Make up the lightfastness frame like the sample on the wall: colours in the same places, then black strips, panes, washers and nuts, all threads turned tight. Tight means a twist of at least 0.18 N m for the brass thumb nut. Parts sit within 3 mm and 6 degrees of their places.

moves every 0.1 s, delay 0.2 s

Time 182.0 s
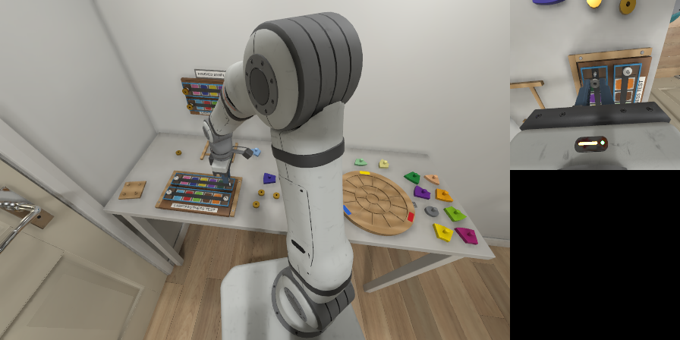C550 R472644361500600500487500401017e509523304

R500500500
hold
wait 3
R505501499
R509504499
R507505499
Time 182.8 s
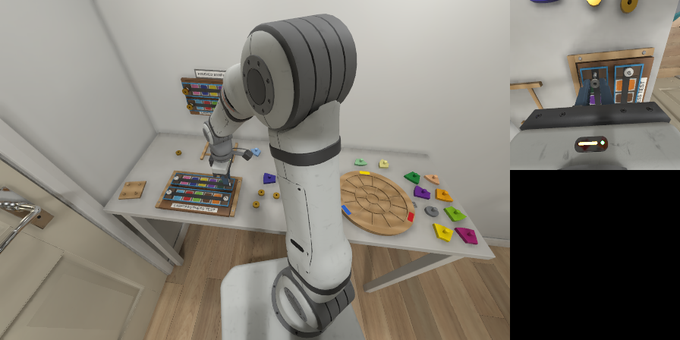C550 R472645361500600500487500401017e509523304

R502506499
R500508500
R500509500
hold
hold
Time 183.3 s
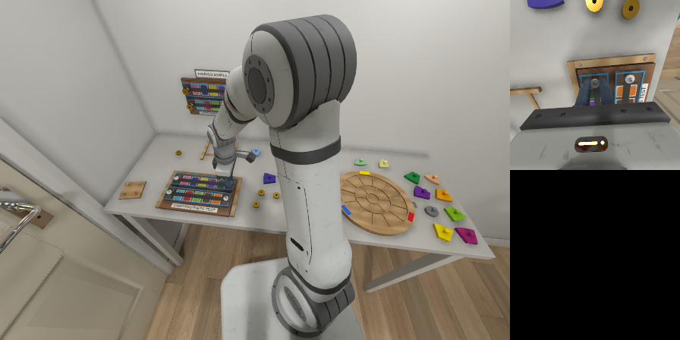C550 R474648361500600500487500401017e508524306

R500500500
hold
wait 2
R500500500501500500510
R500500500501500500508
R500500499500500500500
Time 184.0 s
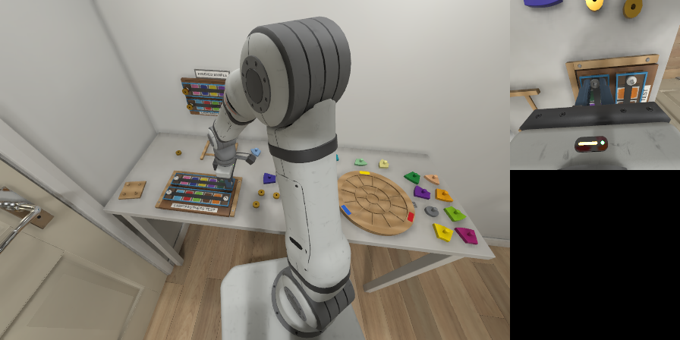C550 R474649361500600500487500401017e508524306

hold
R500500500
hold
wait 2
R500494500
R502487499500501500500
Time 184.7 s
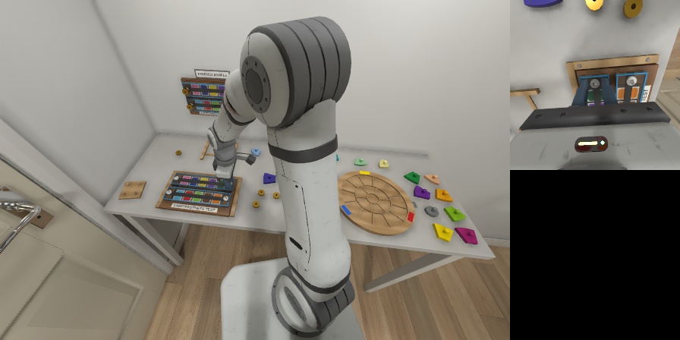C550 R474649361500600500487500401025e508524306

R510479498500504500500
R520476496500508500508
R537483492500515500500
R550494489500521500500
R554499488500522500500
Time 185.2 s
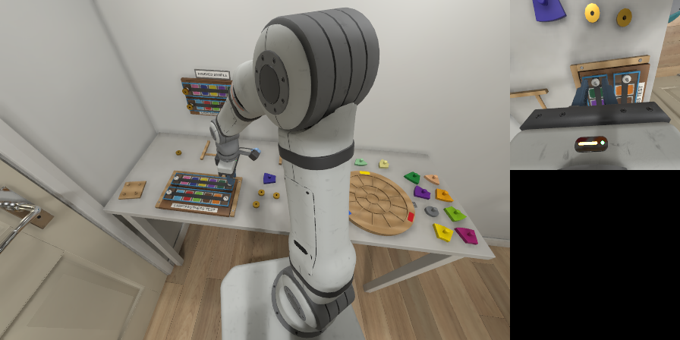C550 R480641360500600500478500402025e516520297

R550502489500521500500
R535509492500515500500
R518517496500507499500
R506518499
R501513500
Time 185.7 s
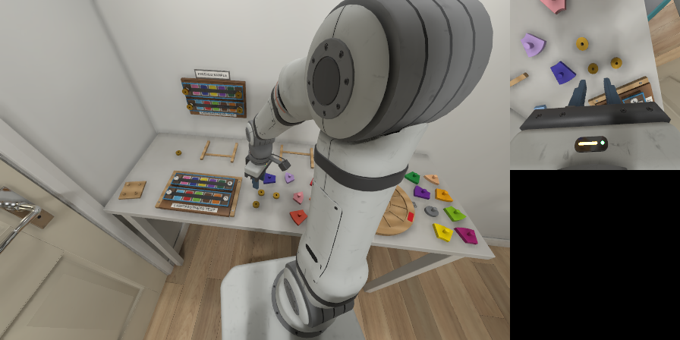C550 R503642355499600500447500415033e523518293

R500506500500501500500
hold
R500500500500500500500
hold
hold
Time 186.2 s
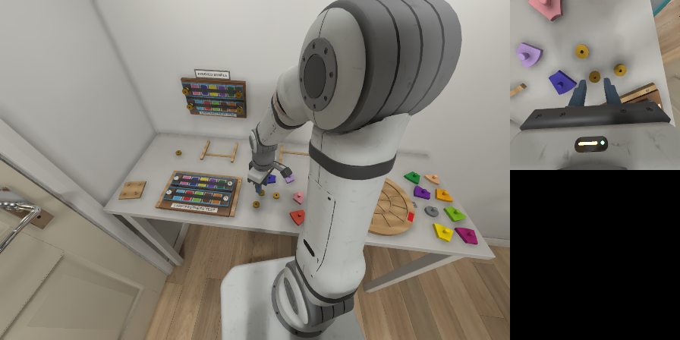C550 R504647354500600500446500416033e522519295

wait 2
R500512501500495500500
R500522501500491500500
R500520501500493500500
R500511499
R500506499
R500506500500500500485
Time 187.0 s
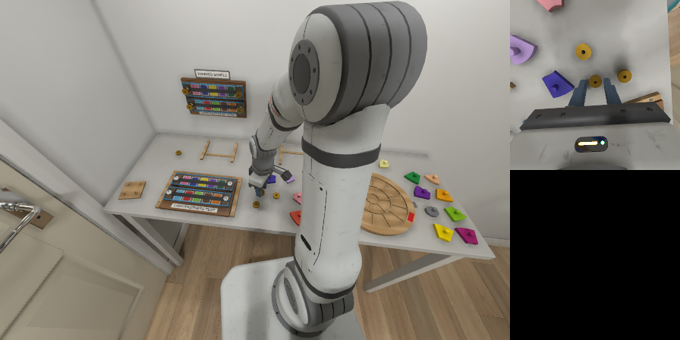C550 R504654355500600500454500411033e520521302

hold
hold
hold
hold
hold
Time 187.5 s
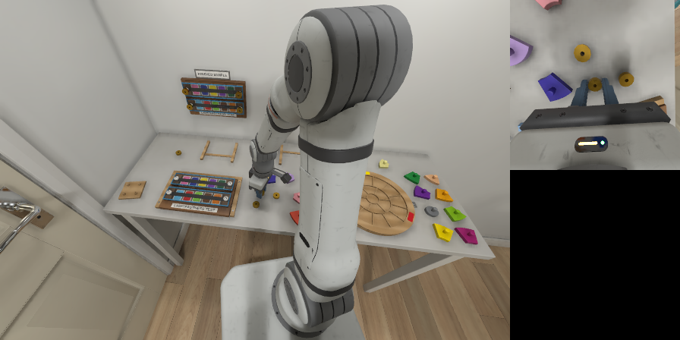C550 R504656354500600500454500411025e520521303

hold
R500493500500500500490
R500485500
R499472500
R494463501500496500500
R477468503500483500500
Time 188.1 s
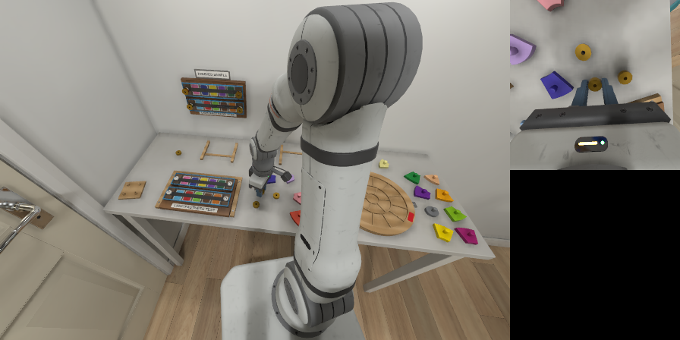C550 R504652354500600500454500411025e521519298

R459480506499470500500
R450492509499464499500
R449497509500463500500
R452500507500465501500
R458501506500469501500
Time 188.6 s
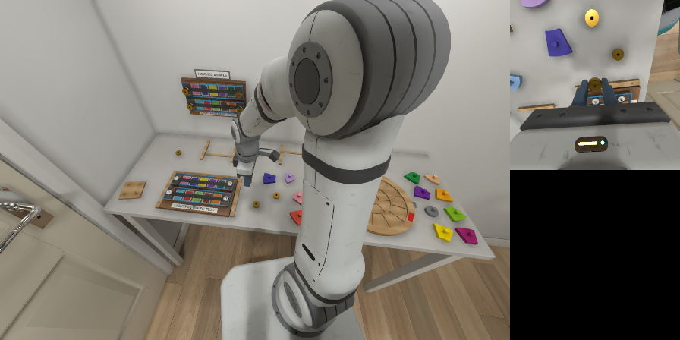C550 R487640357501600500496500400025e516519296

R472506504500479501500
R486509502501490500500
R496510501501497500500
R499508500500499500500
hold
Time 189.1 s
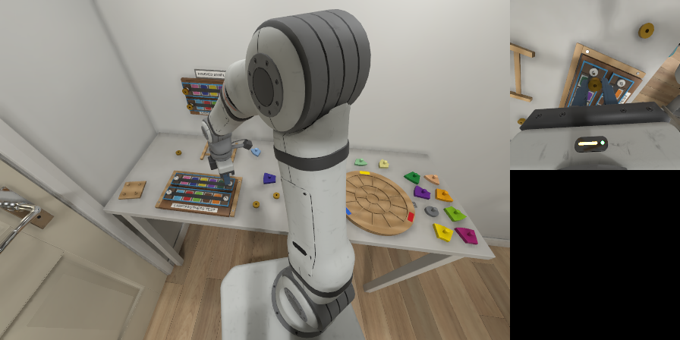C550 R471642360500600500536500407025e509522302

hold
R501500500
hold
hold
hold
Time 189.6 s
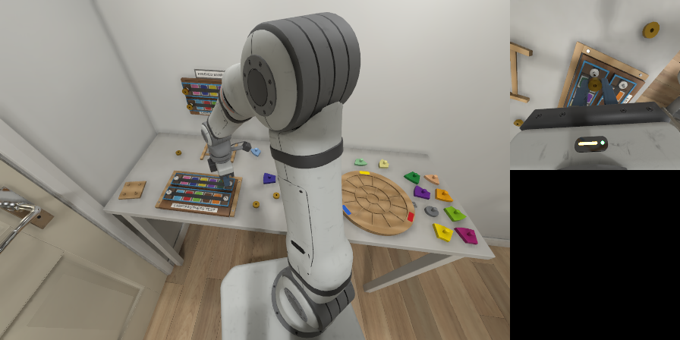C550 R471644360500600500536500407025e509523303

hold
R506501502
R511503504
R509504503
R503505501
R500505500
R499504500500504500500
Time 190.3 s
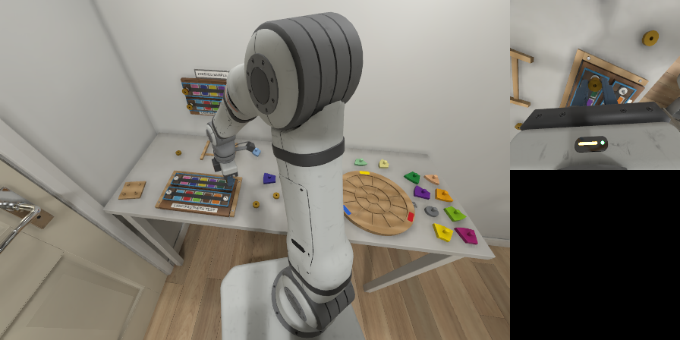C550 R474646361500600500536500407025e509523304

R499504500500524501500
R499504500500545501500
R500504501500555500500
R500503500499557500500
R500500500500557501500
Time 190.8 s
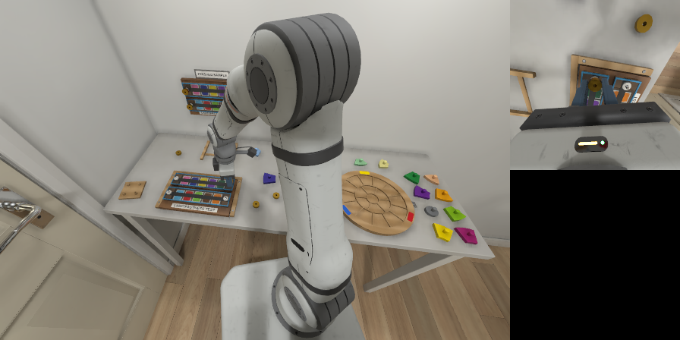C550 R474647361500600500492500400025e509523304

R500500500500557501500
R500500500500557501500
R500500500499557501500
R500500500499557501500
R501500500500557501500
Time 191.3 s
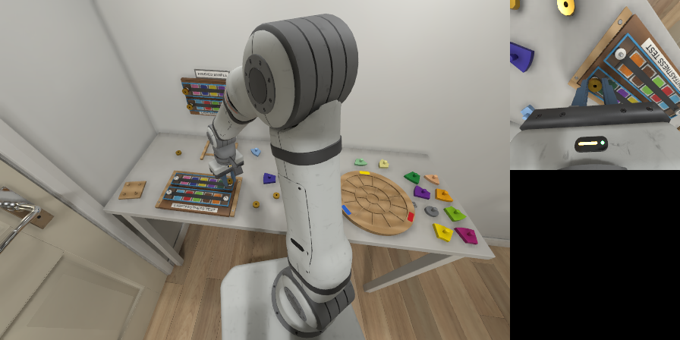C550 R474647361500600501409501458025e509523304

R501500500500557501500
R501500500500557501500
R500500500500557501500
R500500500500556501500
R500500500500556501500
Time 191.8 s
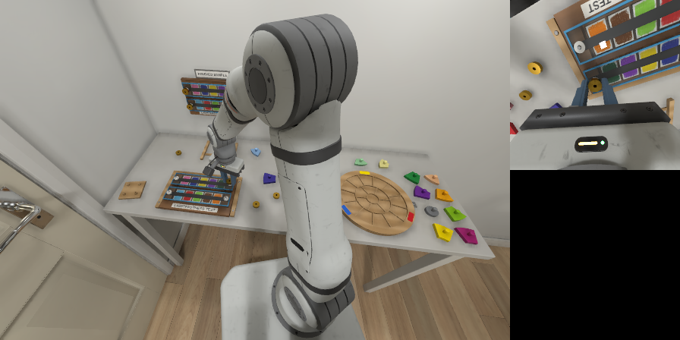C550 R474647361500600500419500559025e509523304

R500500500500557501500
R500500500500557501500
R500500500500557501500
R500500500500557501500
R500500500500553500500
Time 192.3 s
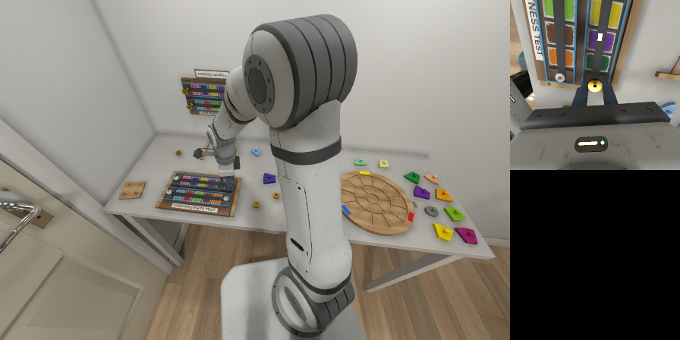C550 R474647361500600500511500599025e509523304

R500500500500534500500
hold
hold
hold
hold
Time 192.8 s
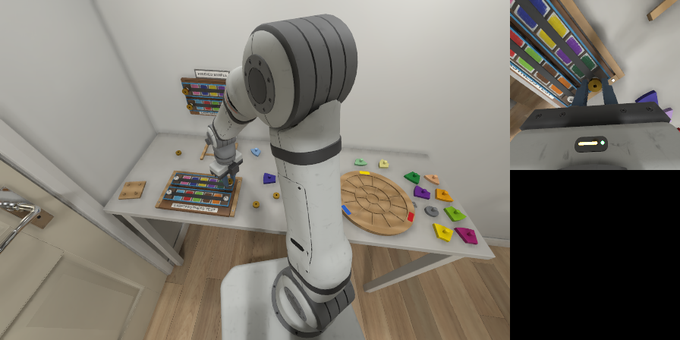C550 R474647361500600500567500574025e509523304

R500500500500498500510
R500500500500492500505
R500500500500474500500
R500499500500456500500
R500499500500447500500
R500500500500446500500
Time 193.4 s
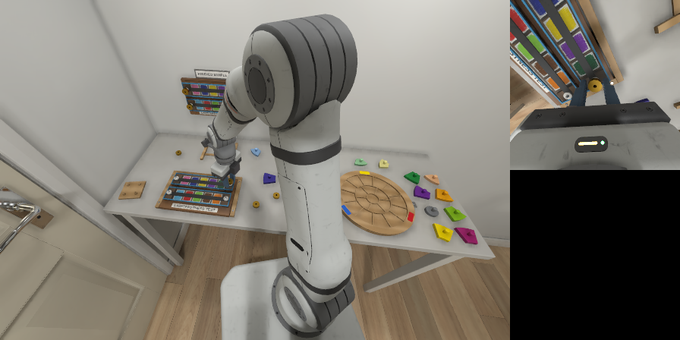C550 R474647361500600500536500593030e509523304

R501500500500446499500
R501500500500445499500
R500499500500445500500
R500500500500445500500
R500500500501446500500
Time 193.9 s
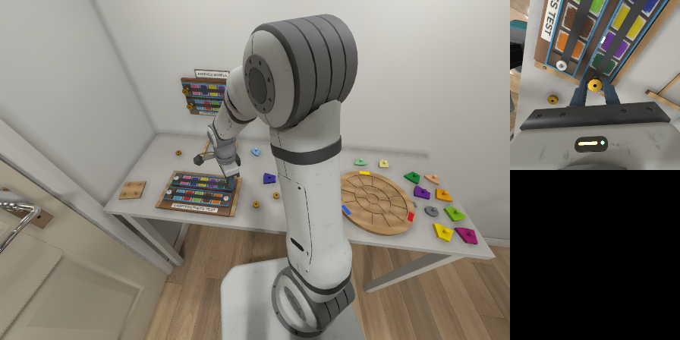C550 R474647361500600500439500579030e509523304

R500500500501446499500
R500499500500445499500
R500500500500445499500
R500500500500445500500
R500499499500445500500
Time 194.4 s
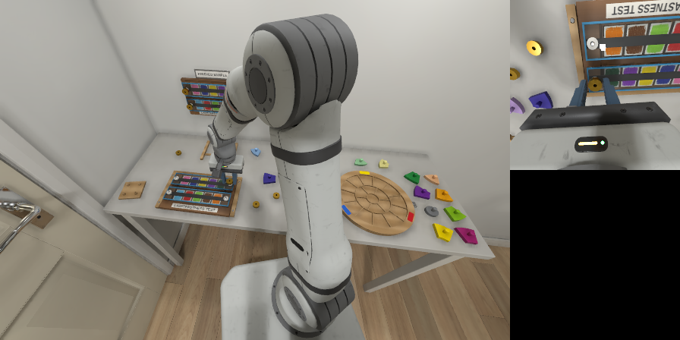C550 R474647361500600500401500490030e509523304

R500499500500446499500
R500500500500446499500
R500500500500445500500
R500500500501445500500
R500500500501446500500
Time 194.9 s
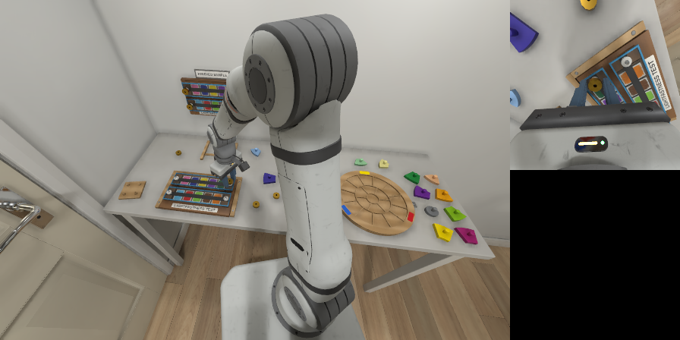C550 R474647361500600500457500410030e509523304

R500500500500446499500
R500499500500445499500
R500499500501445500500
R500500500501445500500
R500500500500448499500
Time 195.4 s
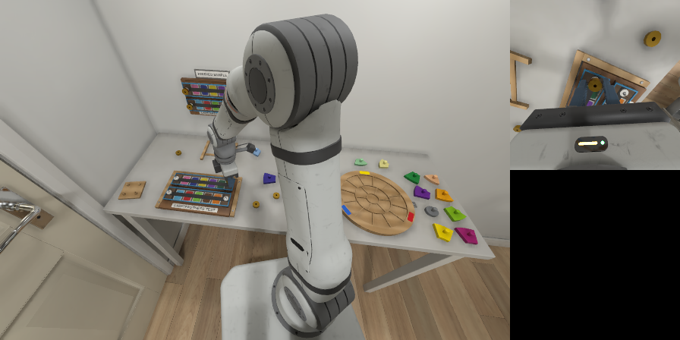C550 R474647361500600500554500416030e509523304

R500500500500459499500
R500500500500472500486
R500500500500486500500
R500500500500501500500
R500499500500525500500
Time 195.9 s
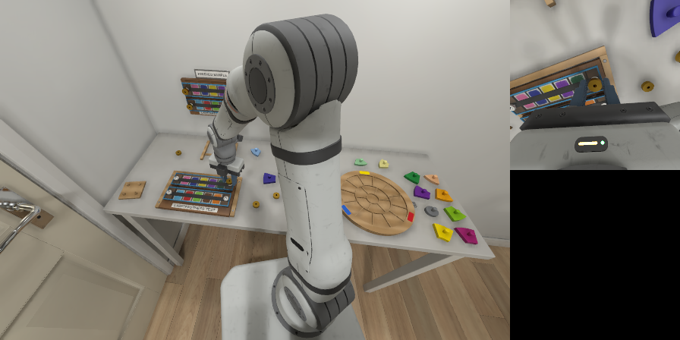C550 R474647361500600500594500466026e509523304

R500499500500546501500
R500499500500555501500
R500499500500557501500
R500499500500558500490
R500499500500558501500
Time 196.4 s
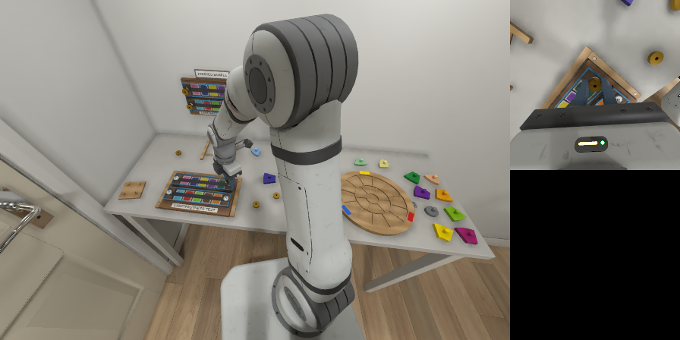C550 R474647361500600500543500410023e509523304

R500499500500557501500
R500499500500557501500
R500499500500557501500
R500499500500557501500
R500499500500557501500
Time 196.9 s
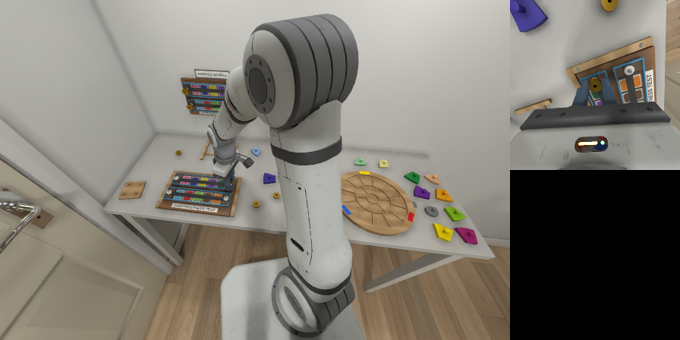C550 R474647361500600500442500419023e509523304

R500499500500557501500
R500499500500557501500
R500499500500557501500
R500499500500557501500
R500499500500558502500
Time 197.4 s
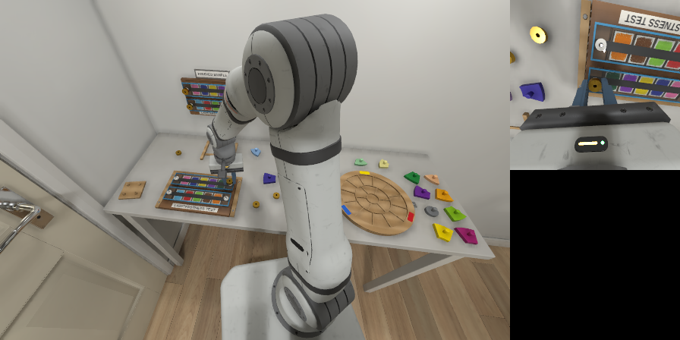C550 R474647361501600500401501511023e509523304

R500499500500558502500
R500500500500557501500
R500500500500557501500
R501500500500557501500
R501500500500557501500
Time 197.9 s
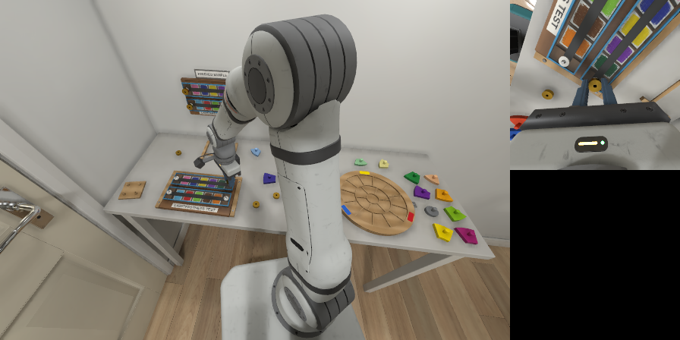C550 R474647361500600500462500592023e509523304

R501500500500557501500
R501500500500557501500
R501500500500554500500
R501500499500534500500
R500499499500512500500
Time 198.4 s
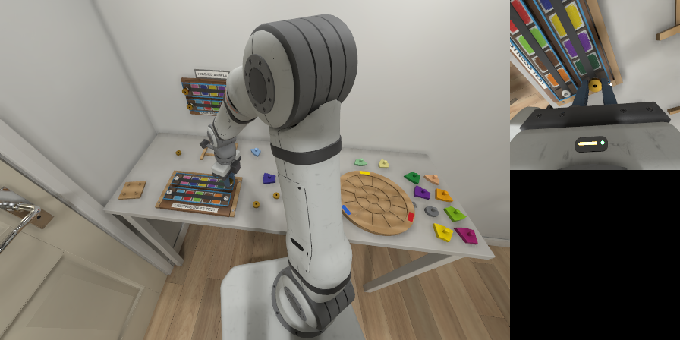C550 R474647361500600500561500579023e509523304

hold
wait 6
R500498499500498500510
R500498499500492500507
R500499500500472500500
R500500500500452500500
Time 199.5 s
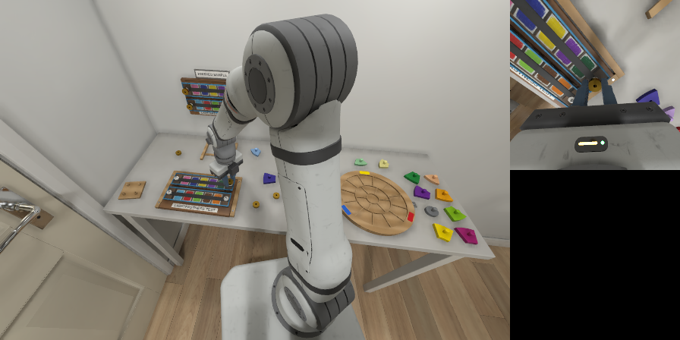C550 R474647361500600500567500574026e509523304

R500500500500443500500
R500499500500442499500
R500500500500441499500
R500500500500441500500
R500500500500441500500
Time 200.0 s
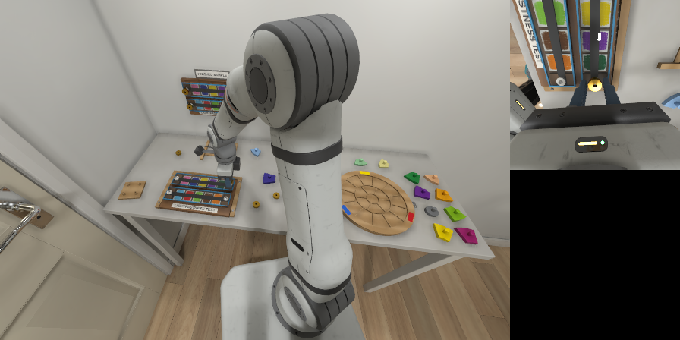C550 R474647361500600500482500598030e509523304

R500499500501441500500
R500500500501441499500
R501500500500441499500
R500500500500441499500
R500500500500441500500
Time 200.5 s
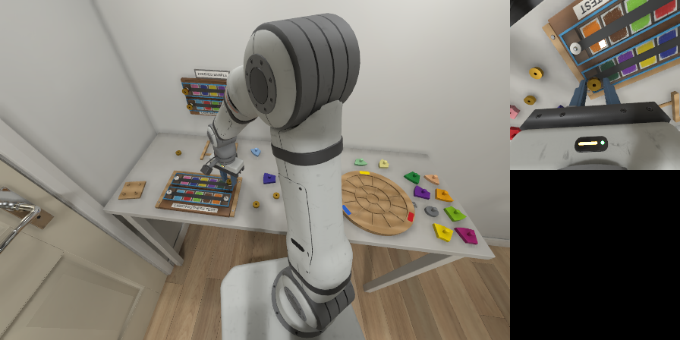C550 R474647361500600500404500529030e509523304

R500499499500441500500
R500499500500441499500
R500500500501441499500
R500500500501441499500
R500500500500441500500
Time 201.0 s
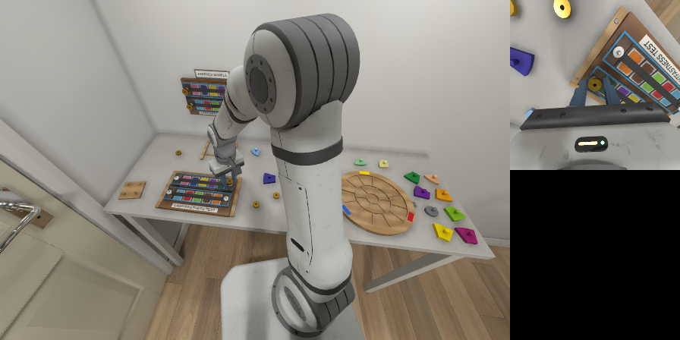C550 R474647361500600500431500427030e509523304

R500500500500441499500
R500500500500441499500
R500499500500441500500
R500499500500441500500
R500500500501441500500
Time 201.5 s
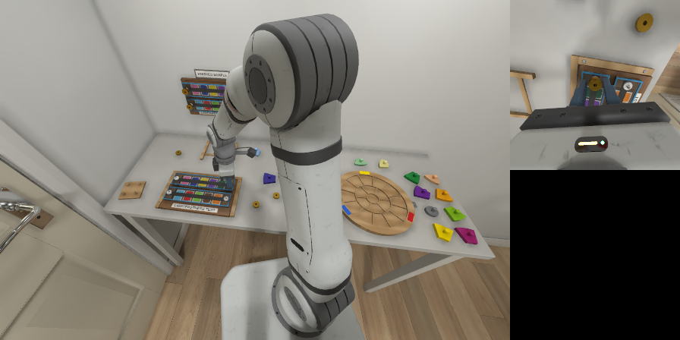C550 R474647361500600500534500406030e509523304

R500500500501441500500
R500500500500443499500
R500499500500456499500
R500500500500471500486
R500500500500486500500
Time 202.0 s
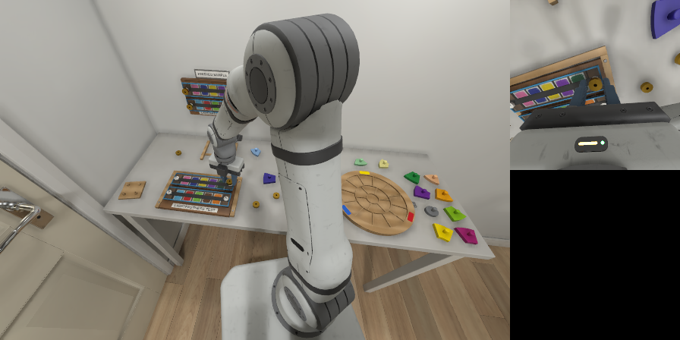C550 R474647361500600500599500483030e509523304

R500500500500501500500
R500499500500525500500
R500499500500546501500
R500499500500555501500
R500500500500556501500
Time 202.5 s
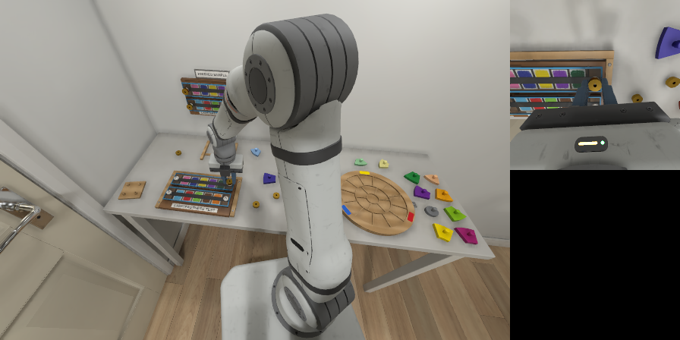C550 R474647361500600500597500477023e509523304

R500500500500556500490
R500500500500557500500
R500500500500557501500
R499500500500556501500
R499500500500556501500
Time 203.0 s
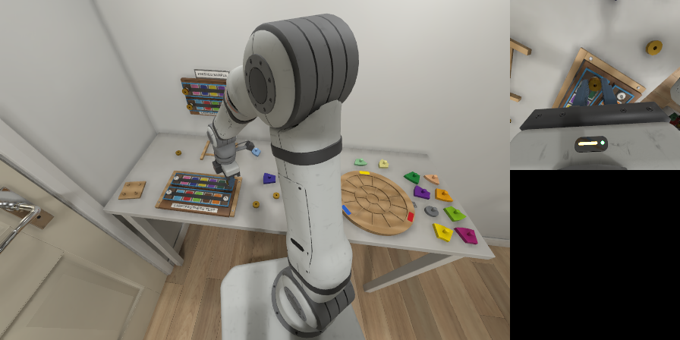C550 R474647361500600500528500404023e509523304

R499500500500557501500
R500500501500557501500
R500500501500556501500
R500500501500556501500
R500500500500557501500
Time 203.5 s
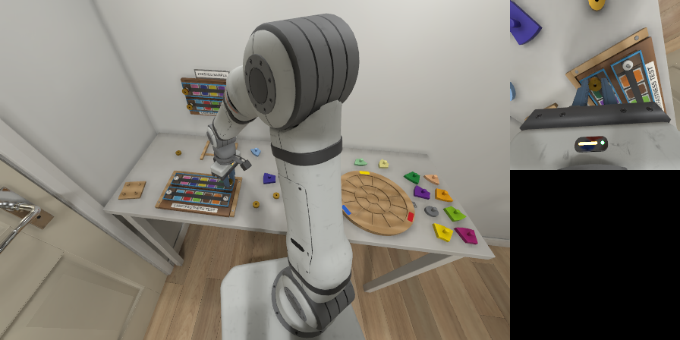C550 R474647361500600500431500428023e509523304

R500500500500557501500
R500500500500556501500
R500500500500556501500
R500500500500557502500
R500499500500557502500
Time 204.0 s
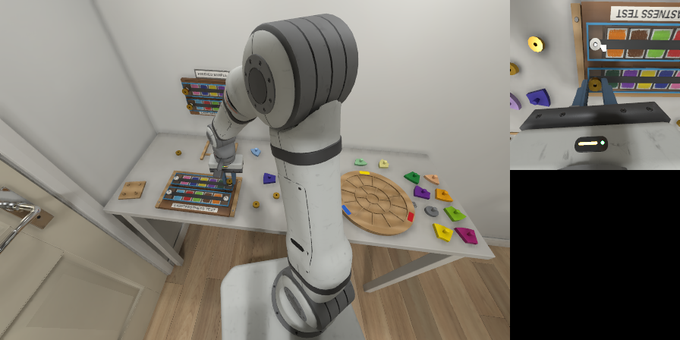C550 R474647361501600500403501524023e509523304

R500499500500556501500
R500499500500556501500
R501499500500557501500
R501499500500557501500
R500500500500556501500
